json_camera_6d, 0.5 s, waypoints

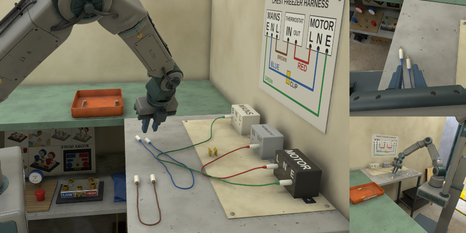R -74 32 1085, -23 63 74, 91 -13 40, 22. Camera 444, 0 -95 -33
{"arm": {"position": [-0.074, 0.032, 1.085], "rotation": [-0.352, -0.763, 0.542, 0.907, -0.134, 0.399], "gripper": 0.022}}

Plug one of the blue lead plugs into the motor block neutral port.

{"arm": {"position": [-0.074, 0.040, 1.092], "rotation": [-0.365, -0.761, 0.536, 0.900, -0.141, 0.413], "gripper": 0.022}}
